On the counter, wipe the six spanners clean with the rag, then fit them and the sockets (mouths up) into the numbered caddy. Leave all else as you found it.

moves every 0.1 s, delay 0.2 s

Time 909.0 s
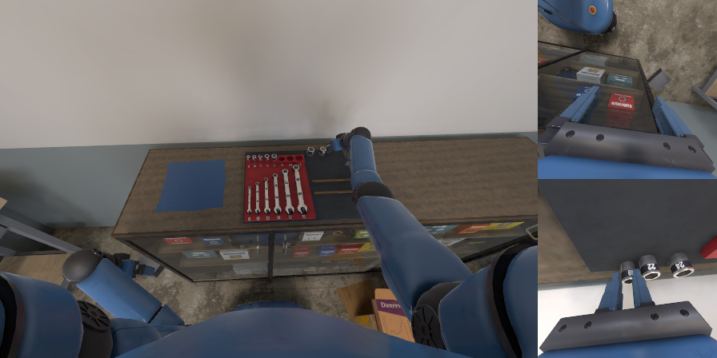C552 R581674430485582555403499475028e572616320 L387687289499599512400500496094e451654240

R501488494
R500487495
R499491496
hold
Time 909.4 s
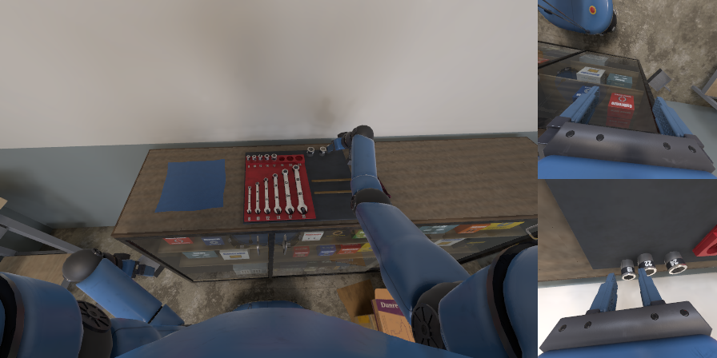C552 R581669427485582555403499475038e572619317 L387687289499599512400500496094e451654240

hold
hold
hold
hold
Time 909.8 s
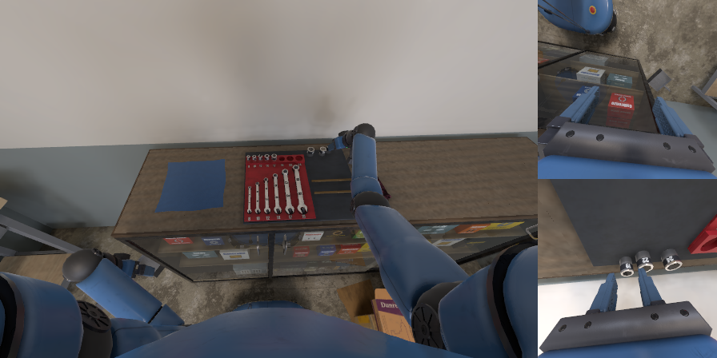C552 R581668427485582555403498475038e572620317 L387687289499599512400500496094e451654240

B504500504
B511500512
B519500520
B523499524
L499502504 B524499524
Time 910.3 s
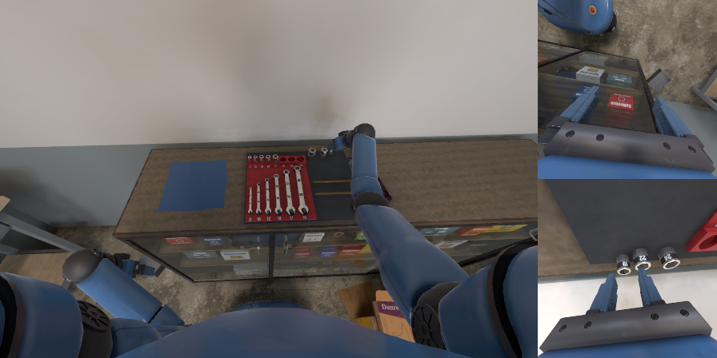C552 R581667428484582555403498475038e571620320 L387687290499599513400500496094e450654243

B520500520
B512500513
hold
hold
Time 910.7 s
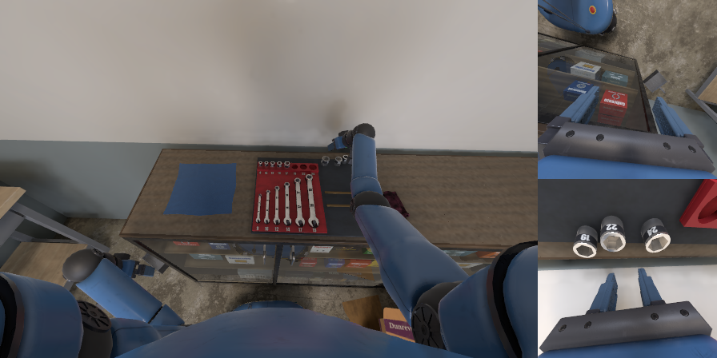C553 R581669426485582554403498475038e572620315 L387688288499599512400500496094e451654238

R502495494501500500500
hold
hold
hold
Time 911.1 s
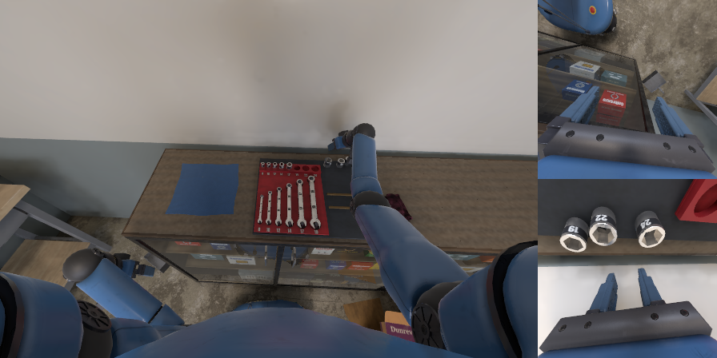C552 R581667428485582555403499475038e572620318 L387687290499599512400500496094e451654242

hold
hold
hold
hold
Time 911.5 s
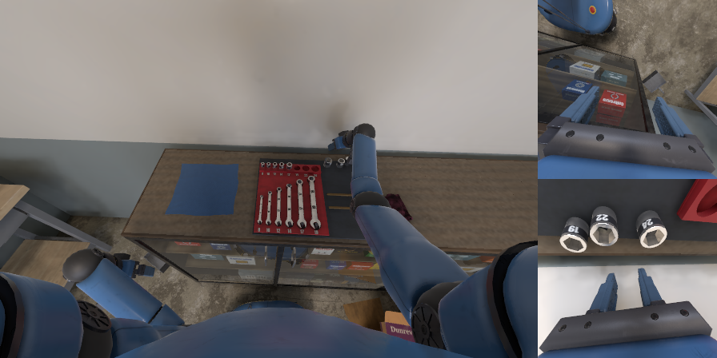C553 R581668426485582555403499475038e572620316 L387688289499599512400500496094e451654239

hold
hold
hold
hold
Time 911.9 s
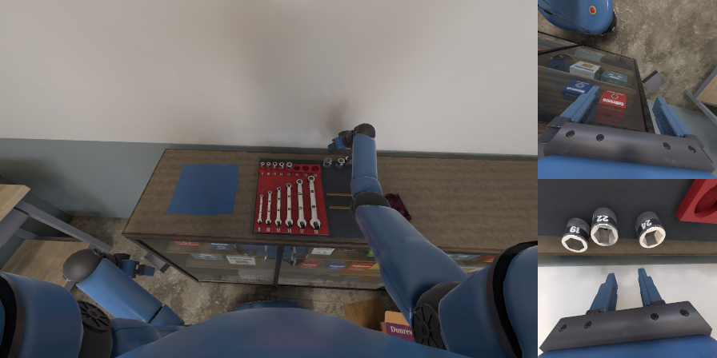C552 R581667427485582555403499475038e572620317 L387687290499599512400500496094e451654241

hold
R505499496500511500496
R510499493500523500500
R514499490500534500500
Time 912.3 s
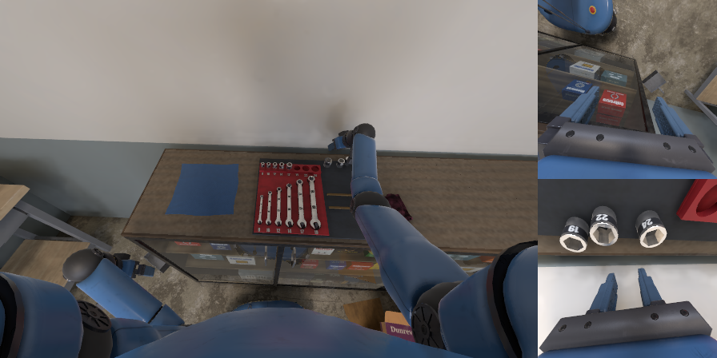C552 R582668427486582555403499477038e571621315 L387688289499599512400500496094e451654240

R518499488499543499500
R519499485499548499500
R519498484500548499500
R519499483500547499500
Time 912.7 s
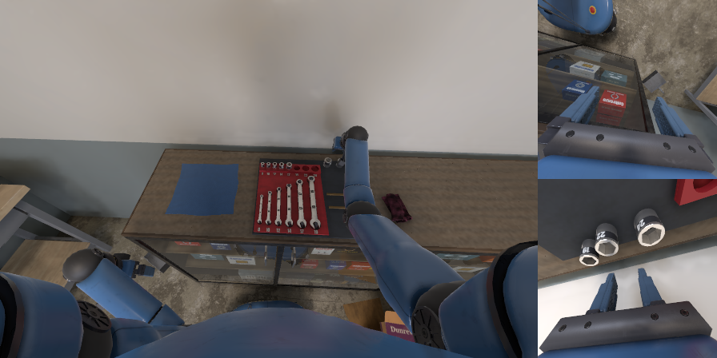C552 R588668422517583554405499532038e565627312 L387687289499599512400500496094e451654240

R518500483499545500500
R513504486499534500500
R508507491500522499500
R503505495500511499500
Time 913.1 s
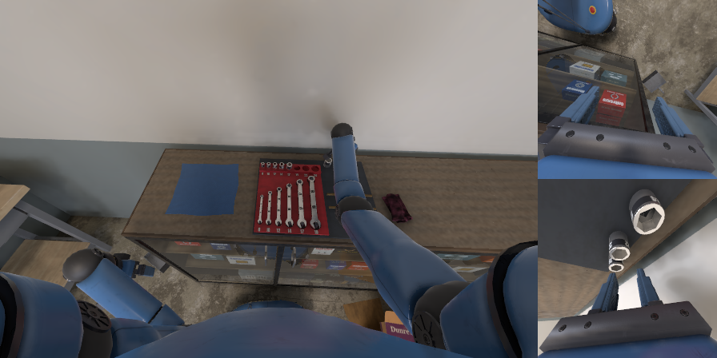C552 R596668415547583530447499585034e562620318 L387688289499599512400500496094e451654240

hold
hold
hold
R500509500500500501500
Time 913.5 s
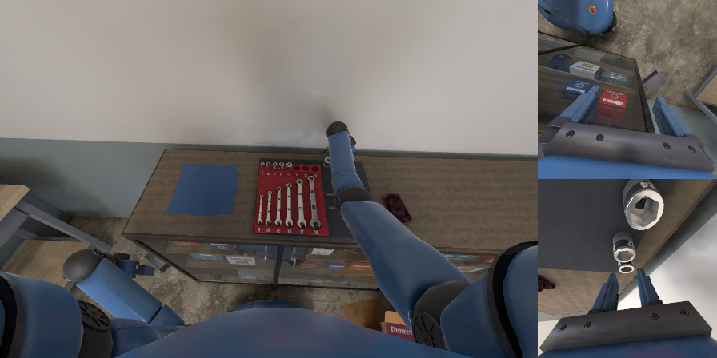C552 R597669413552582523459500591034e561618320 L387688289499599512400500496094e451654240

R500518500
R500519500
R500515501500500500466
R500508500
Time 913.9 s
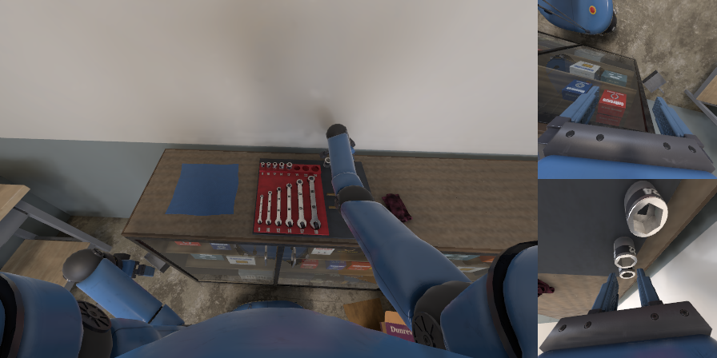C552 R597674413551583523459500591034e561617320 L387687289499599512400500496094e451654240

R500502500
hold
hold
hold
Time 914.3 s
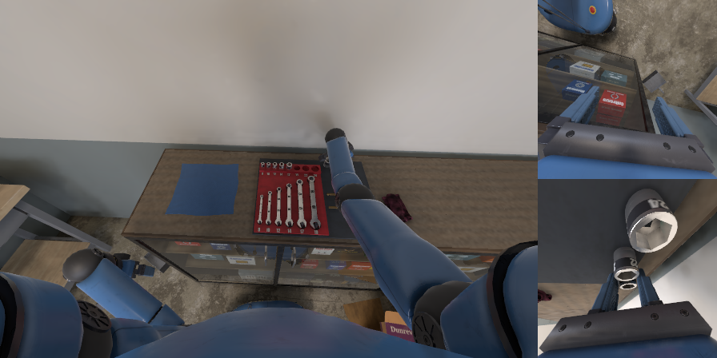C552 R597677413551583523459500591029e561616321 L387688289499599512400500496094e451654240

R500499499
R500488499
R500476499
R499467500500499500500
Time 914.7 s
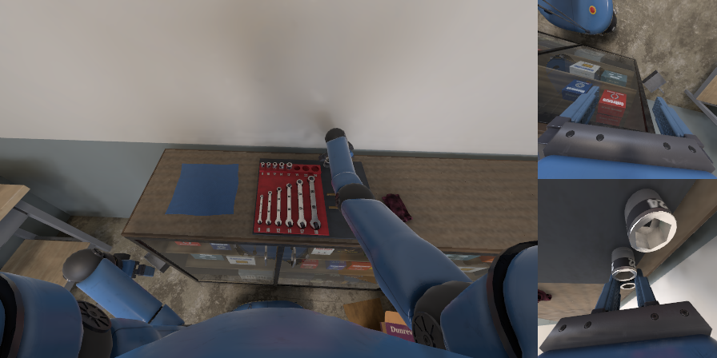C552 R597674413551583523459500591028e561617320 L387688289499599512400500496094e451654240

R496467499500496500500
R484477498501485499500
R471489497502473498500
R460496496503463498500
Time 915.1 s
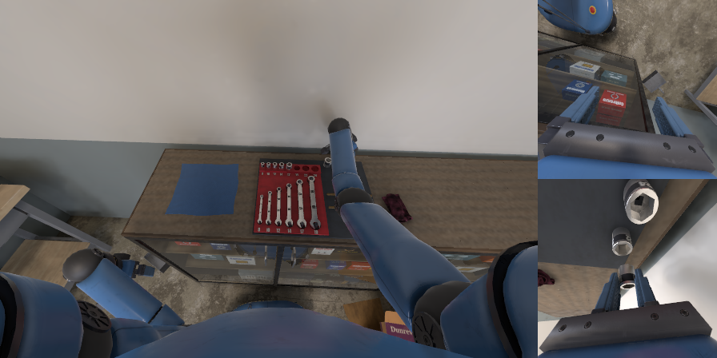C552 R594663413549583529450499587028e560622316 L387687289499599512400500496094e451654240

R453498494503456498500
R449499492503454497500
R448500492504453498500
R447502492504453500500
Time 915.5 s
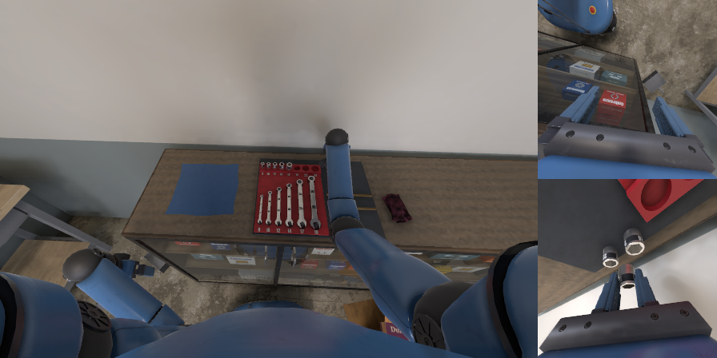C552 R575662410524579556409499541028e558637301 L387687289499599512400500496094e451654240

R447504491504453501500
R447506489504453501500
R448506488504455501500
R457508489503463502500
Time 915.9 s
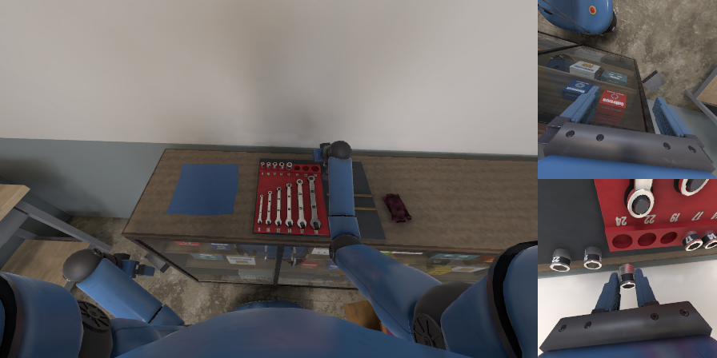C552 R551664406480576562404499471028e558642293 L387687289499599512400500496094e451654240

R469511492502472502500
R483514495502483501500
R493515498501493500500
R498511499500498500500
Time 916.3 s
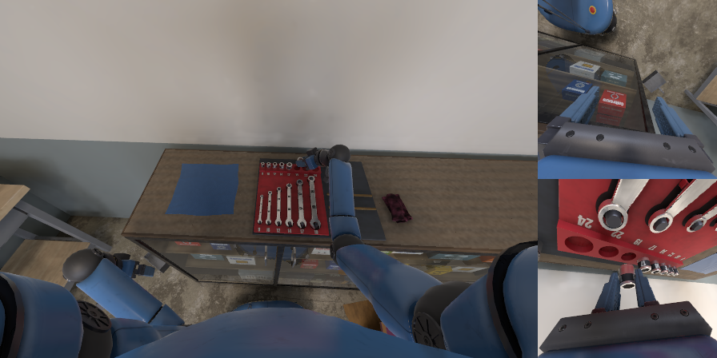C552 R537669402454573551426500433028e559641294 L387688289499599512400500496094e451654240

hold
hold
hold
hold
hold
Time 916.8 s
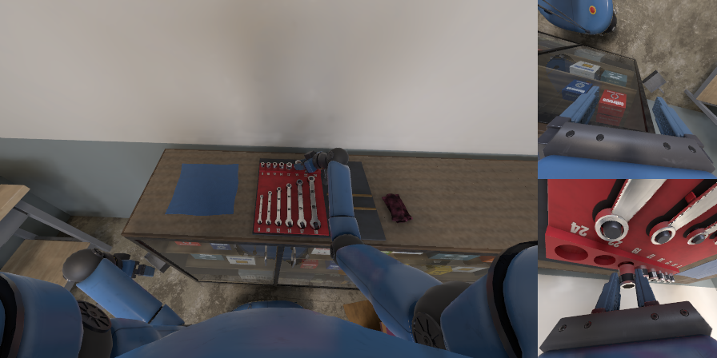C552 R536672402453573550427500432028e559641294 L387688289499599512400500496094e451654240

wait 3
R500501499
R500503499
R501504499
R502502498
R501501499498500498500
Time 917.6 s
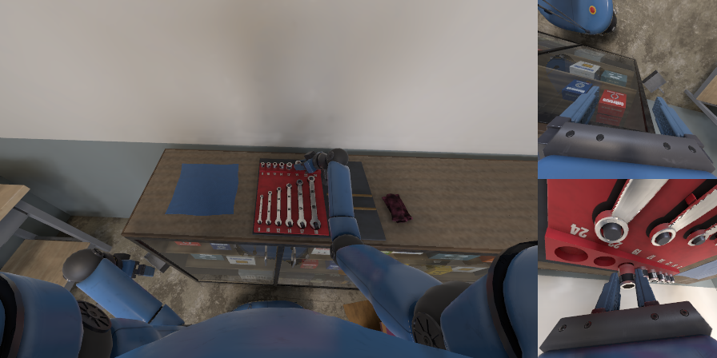C552 R536673402453573550427500432028e559642293 L387688289499599512400500496094e451654240

R500501500495500496500
R499502501493500494500
R498503501493500493500
R499504501495500495500
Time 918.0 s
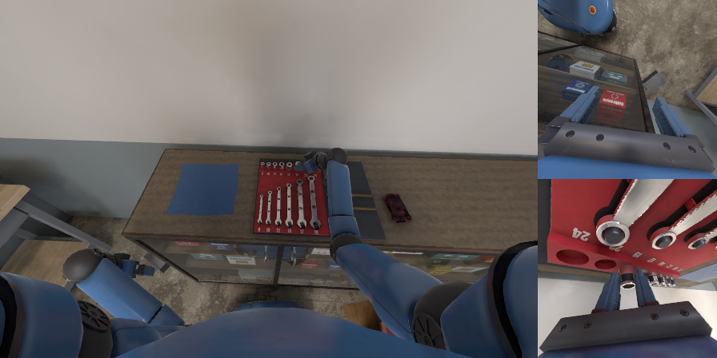C552 R537674402456577546427500432028e558640296 L387687289499599512400500496094e451654240

R500504500
R500503500
R500501499500500500500
hold
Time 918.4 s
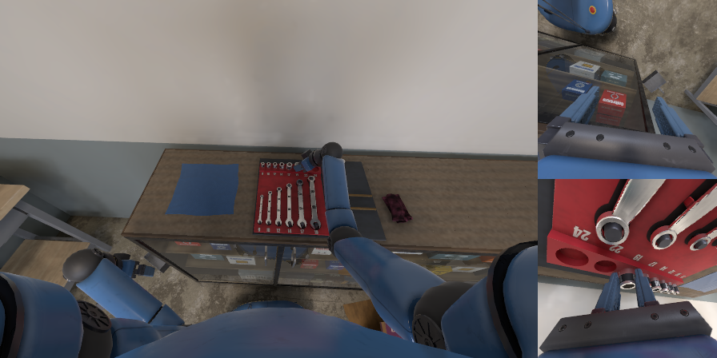C552 R536676402461582542427500432028e557638298 L387688289499599512400500496094e451654240

hold
R500500500500500500510
R500500500500500500506
hold
hold
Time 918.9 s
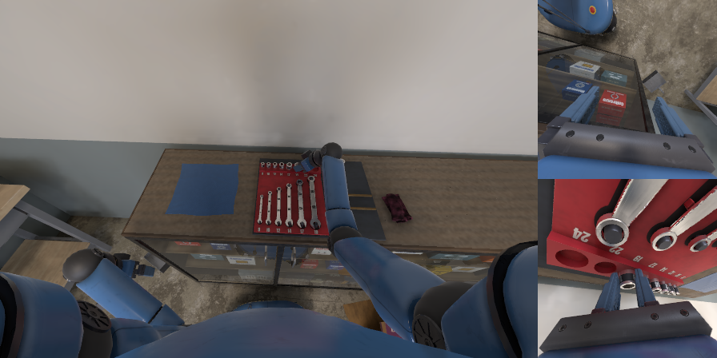C552 R536676402461582541427500432028e557638298 L387688289499599512400500496094e451654240

hold
R500492500
R500481500500500500509
R505477501
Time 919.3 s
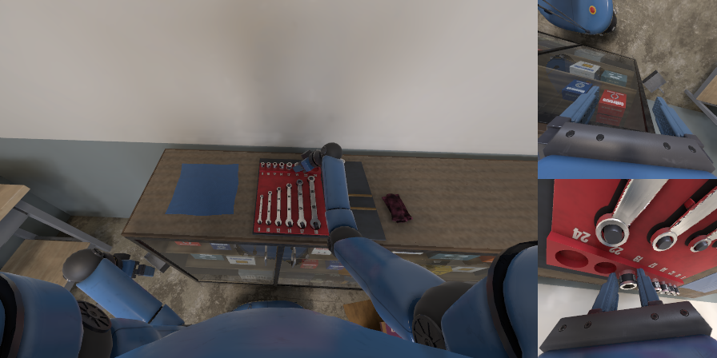C552 R536676402461582541427500432034e557638299 L387688289499599512400500496094e451654240

R513481502
R527489504
R542495506
R552499507
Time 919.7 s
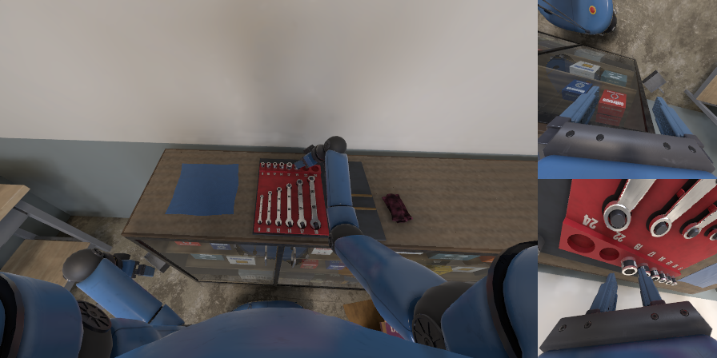C552 R540667403461582541427500432043e560637301 L387688289499599512400500496094e451654240

R555501507
R555501508
R554500508
R552500507
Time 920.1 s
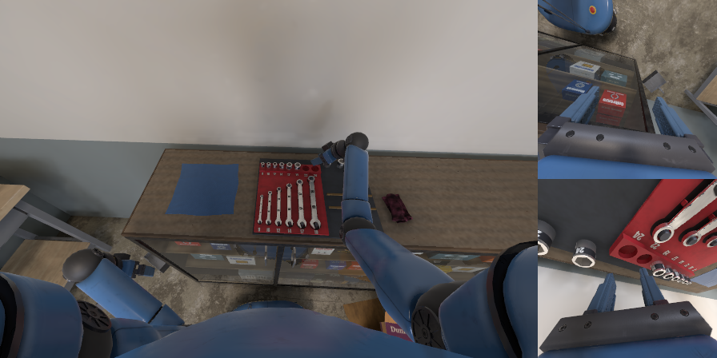C552 R563667406461582541427500432043e570632305 L387687289499599512400500496094e451654240

R549500506
R538503505
R524507504
R511507502
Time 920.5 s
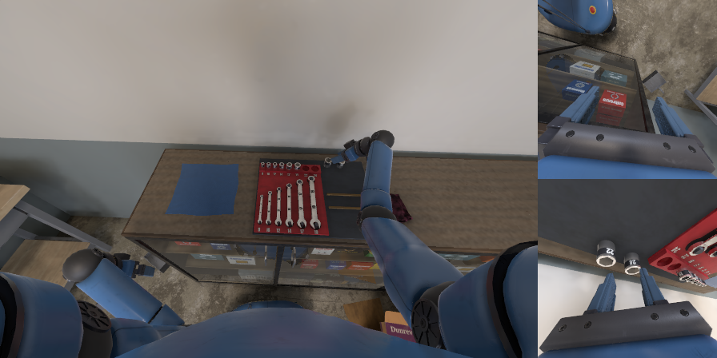C552 R585667409461582541427500432043e580624311 L387688289499599512400500496094e451654240

R504503500
hold
hold
hold
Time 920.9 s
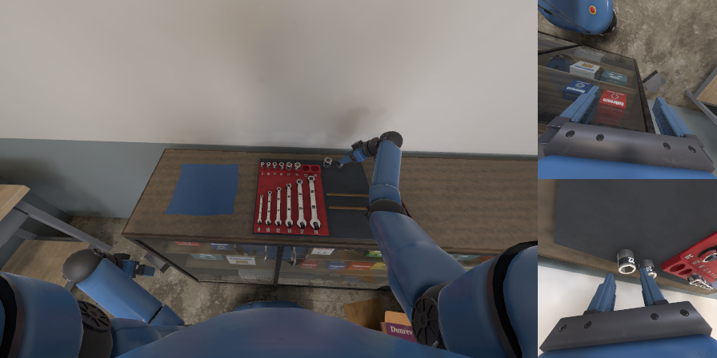C552 R590670410461582541427500432043e582622311 L387687289499599512400500496094e451654240

hold
R500508500
R500516500
R499518500
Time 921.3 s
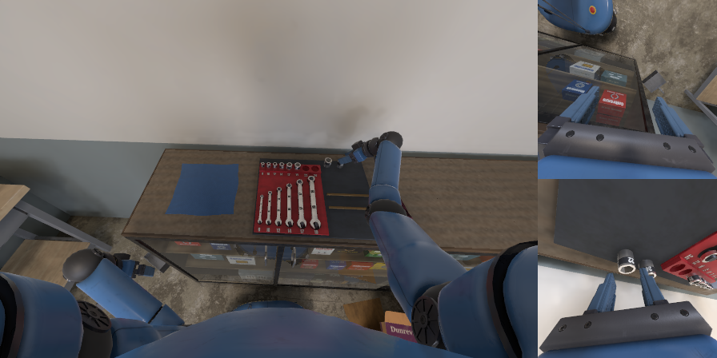C552 R589670410461582542427500432043e582622312 L387687289499599512400500496094e451654240

R500515500500500500460
R500509500500500500460
R500502500500500500460
R500499500
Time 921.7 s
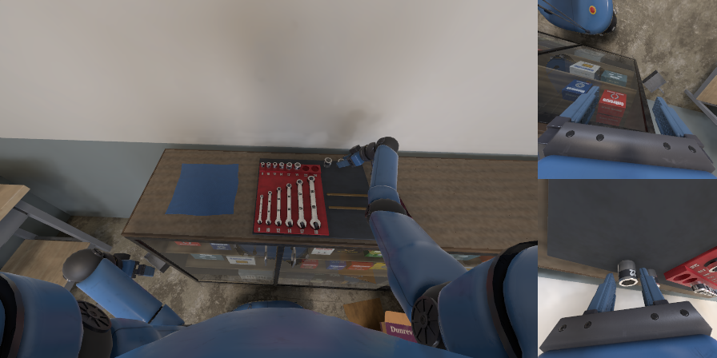C552 R589677410461582541427499432043e582622312 L387688289499599512400500496094e451654240

R500499500500500500467
hold
R500497500
R500487500
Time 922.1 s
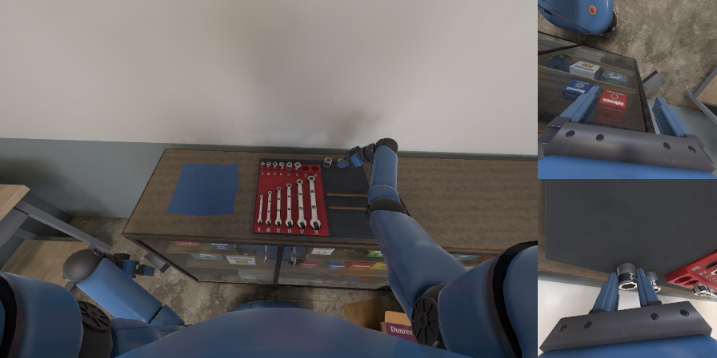C552 R589678410461582541427499432033e582622312 L387687289499599512400500496094e451654240

R500476500
R500468499
R496467498
R479477495502500501500
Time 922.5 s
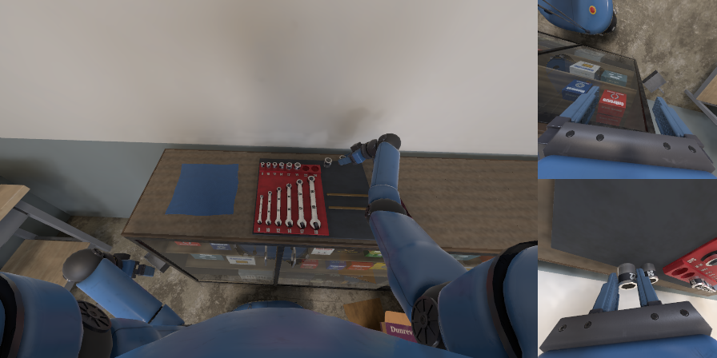C552 R589669410461583541427500432033e582622312 L387687289499599512400500496094e451654240

R459489492503500503500
R446497490504500504500
R442500489504499504500
R441505488504499504500
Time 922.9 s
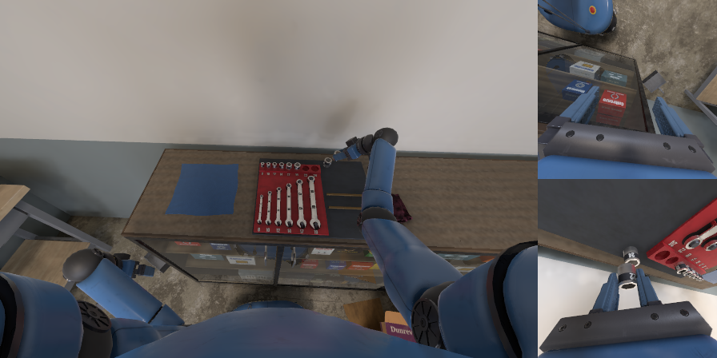C552 R574662407459580544427500432033e574630306 L387687289499599512400500496094e451654240

R445508489504500504500
R457511491503500503500
R471513493502500502500
R485515496501500502500
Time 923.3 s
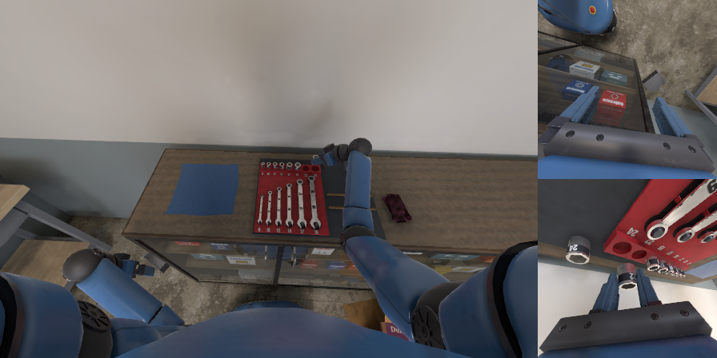C552 R551666402455575548427500432033e564639297 L387688289499599512400500496094e451654240

R494515499
R499509500
hold
hold
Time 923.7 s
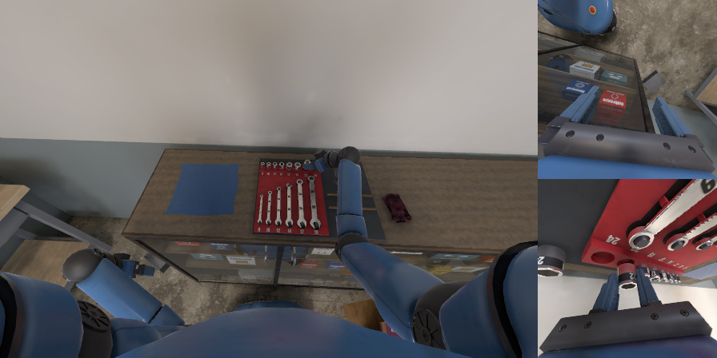C552 R547672402454574549427499432033e562641294 L387687289499599512400500496094e451654240

hold
R500500500
R500503500
R500504499501500500500
R501502498
R501501498499500499500
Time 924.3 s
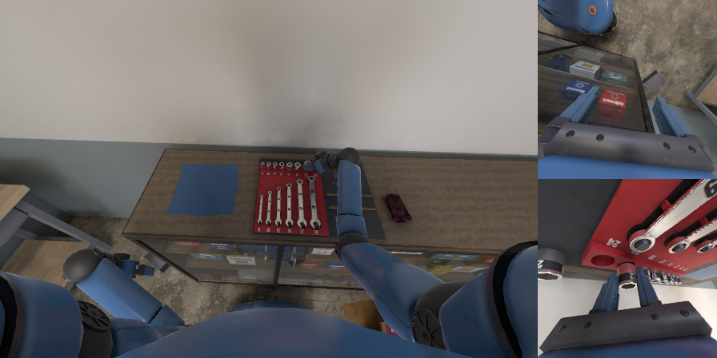C552 R547673402454574549427500432033e562641294 L387688289499599512400500496094e451654240

R500501499496500496500
R500502500493500494500
R499504500493500494500
R500504500494500495500
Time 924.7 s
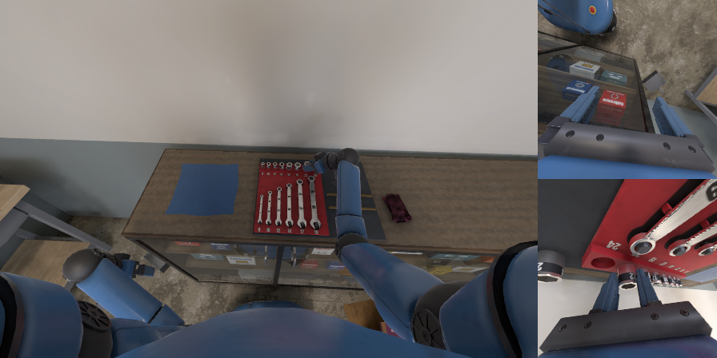C552 R547674402457577547427500432033e562640296 L387688289499599512400500496094e451654240

R500504499
R500503499
hold
hold
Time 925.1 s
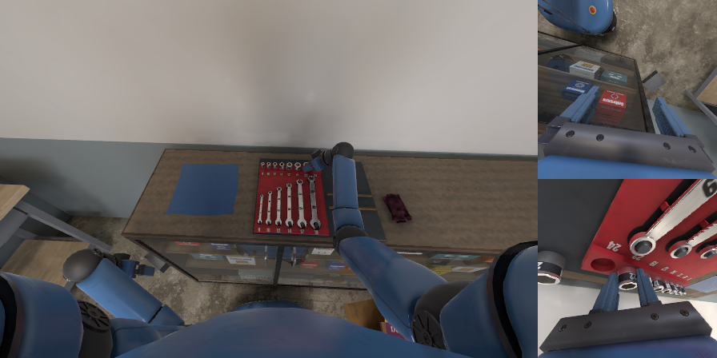C552 R546676402461582541427500432033e561638298 L387688289499599512400500496094e451654240

R501499499500500500510
R501499499500500500505
hold
hold
hold
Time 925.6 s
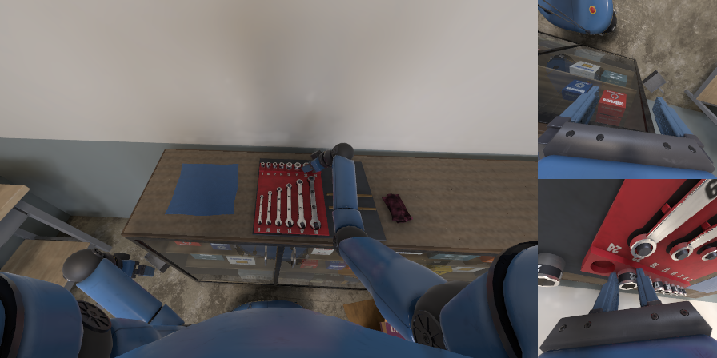C552 R546676402461582542427500432033e561638298 L387688289499599512400500496094e451654240

hold
R499499500
R499490500
R501479500500500500508
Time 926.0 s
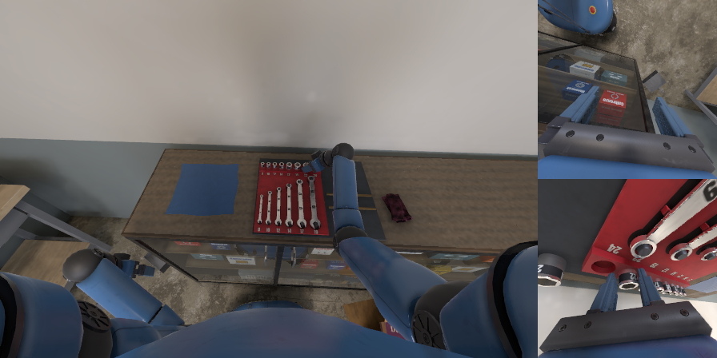C552 R546676402461582541427500432038e561638299 L387687289499599512400500496094e451654240

R507478502
R516483505
R530491510
R543497514
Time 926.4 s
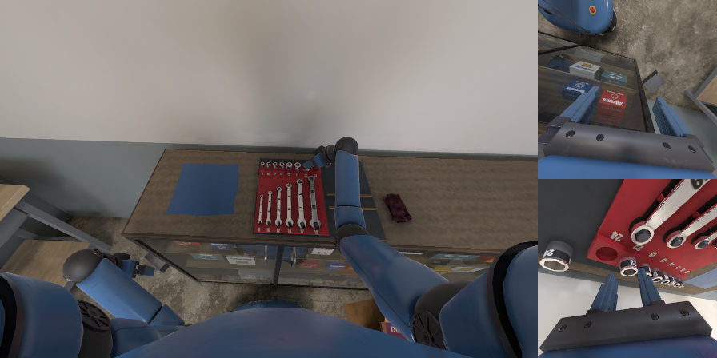C552 R550668403461582542427500432046e563636301 L387688289499599512400500496094e451654240

R547500516
R545501515
R533504510
R519507505
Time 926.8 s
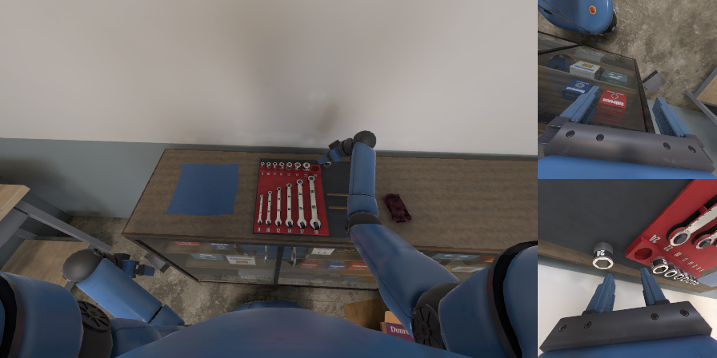C552 R569667409461582541427499432046e571629308 L387687289499599512400500496094e451654240

R507505502500500499500
hold
R500500500
hold
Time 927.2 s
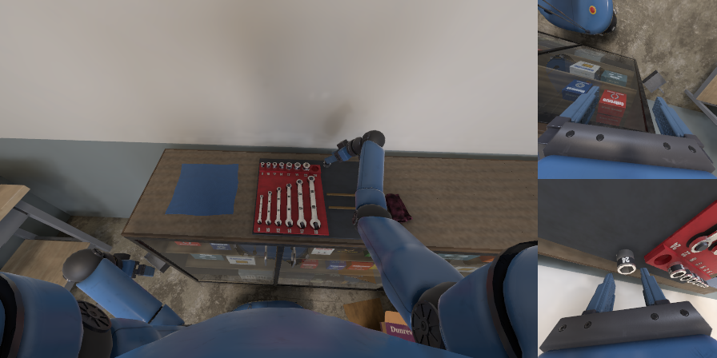C552 R574669411461583541427500432046e574626310 L387688289499599512400500496094e451654240

R500501500
R500507500
R500515499
R500518499
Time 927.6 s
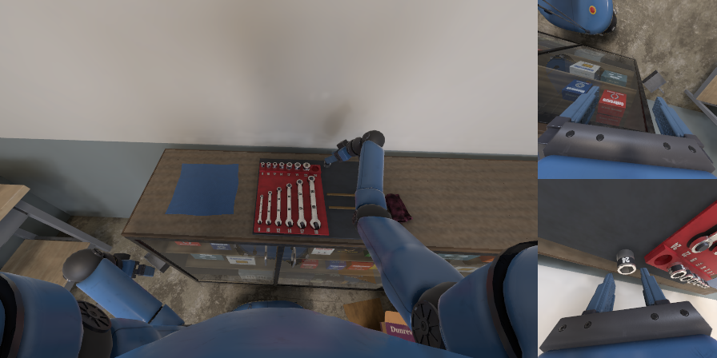C552 R574671411462583541427500432046e574627310 L387687289499599512400500496094e451654240

R500516500
R500510500
hold
hold
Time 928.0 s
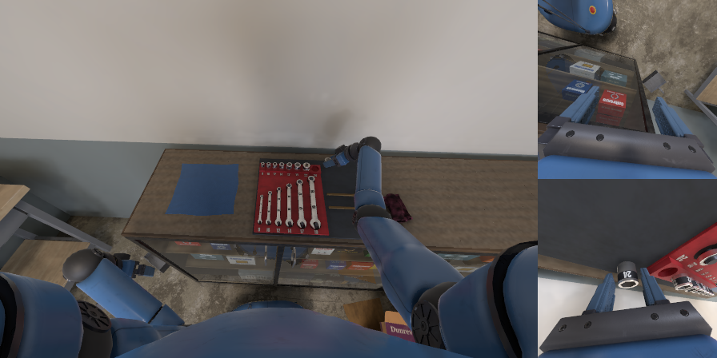C552 R574677411461583541427500432046e574627310 L387688289499599512400500496094e451654240

R500499500500500500460
R500500500500500500460
R500500500500500500460
hold
R500499500500500500490
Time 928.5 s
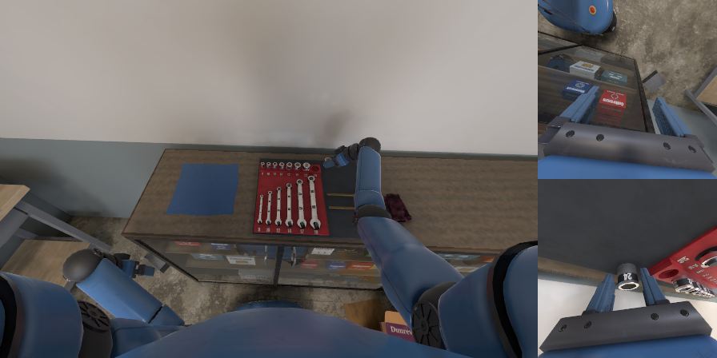C552 R574678411461583541427500432035e574627310 L387687289499599512400500496094e451654240

R500499500500500500490
R500498500500500500490
R500490500
R500480499
R495475496501500501500
R488475492503500502500
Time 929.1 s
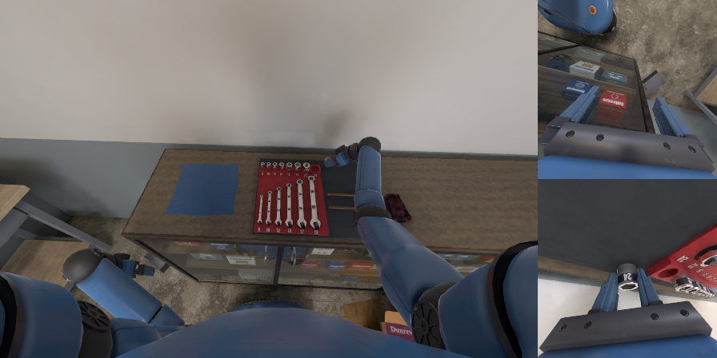C552 R574675411462583541427500432034e574627310 L387687289499599512400500496094e451654240

R476483485505500504500
R466493480506500506500
R468502481505499506500
R477506486504499504500
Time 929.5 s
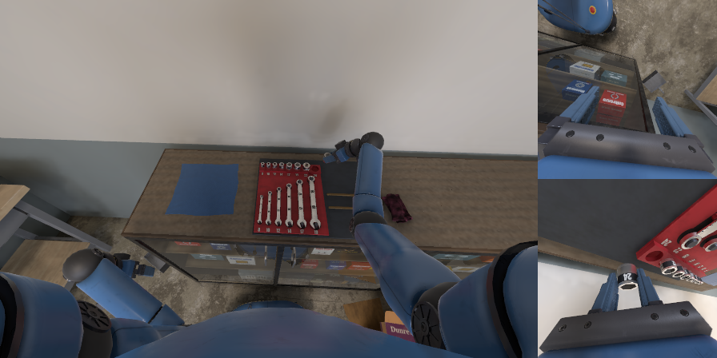C552 R567667406459579545427500432034e569635301 L387687289499599512400500496094e451654240

R487511493503500503500
R495513498
R499509499
hold
